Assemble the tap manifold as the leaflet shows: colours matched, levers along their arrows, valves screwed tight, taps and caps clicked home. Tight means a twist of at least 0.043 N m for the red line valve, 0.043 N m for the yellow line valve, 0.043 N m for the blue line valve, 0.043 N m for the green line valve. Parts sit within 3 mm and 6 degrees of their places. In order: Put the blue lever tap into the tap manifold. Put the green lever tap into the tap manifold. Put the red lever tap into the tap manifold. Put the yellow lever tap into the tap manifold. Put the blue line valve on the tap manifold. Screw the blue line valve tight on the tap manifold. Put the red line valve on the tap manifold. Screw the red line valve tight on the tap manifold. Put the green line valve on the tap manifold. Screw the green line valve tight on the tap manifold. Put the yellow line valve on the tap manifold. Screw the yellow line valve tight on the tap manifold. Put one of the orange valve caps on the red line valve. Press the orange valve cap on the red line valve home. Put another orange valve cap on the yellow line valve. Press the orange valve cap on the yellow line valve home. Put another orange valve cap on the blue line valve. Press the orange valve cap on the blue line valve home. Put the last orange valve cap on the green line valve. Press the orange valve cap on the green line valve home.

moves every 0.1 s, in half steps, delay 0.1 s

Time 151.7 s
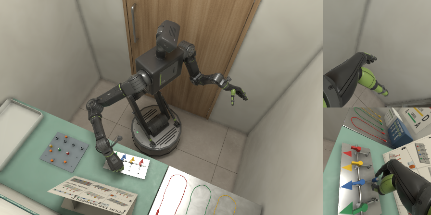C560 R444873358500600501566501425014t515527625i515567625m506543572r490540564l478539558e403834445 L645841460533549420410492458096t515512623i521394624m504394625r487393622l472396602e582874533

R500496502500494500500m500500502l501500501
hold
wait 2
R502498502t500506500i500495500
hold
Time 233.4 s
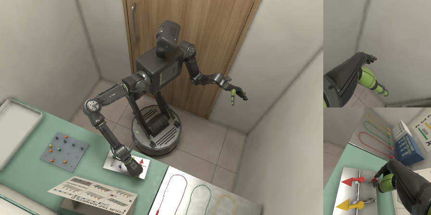C560 R472872350499600500571501429001t514535624i516558626m507544564r490541557l478541551e413785415 L645841460533549420410492458096t515512623i521394624m504394625r487393622l472396602e582874533

R500498504500544502500e496506502
R498498502500548500500m500501499r499502499e484534507
R498496502498550500500e484544505
R500498502498554500500
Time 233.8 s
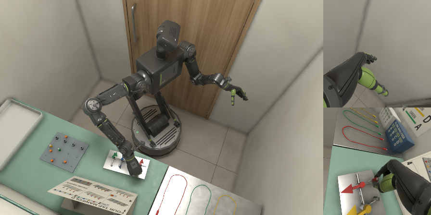C560 R472872350499600501545501411001t515535624i516558626m507545563r490542556l478542551e413784416 L645841460533549420410491458096t515512623i521394624m504394625r487393622l472396602e582873533

R500498502500572500500
R500498502500590500500
R500498502500600502500
R500496502500598502500
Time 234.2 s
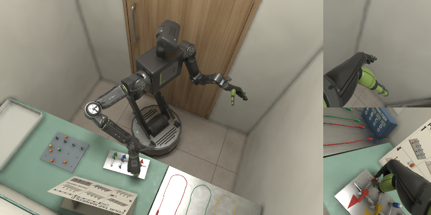C560 R472873350499600501495501400002t515535625i516558626m507545563r490543556l478542550e413795413 L645841460533549420410491458096t515512623i521394624m504394625r487393622l472396602e582873533

R500498502500596500500
R500498502500584500500
R500496502500554502500
R500496502500524502500
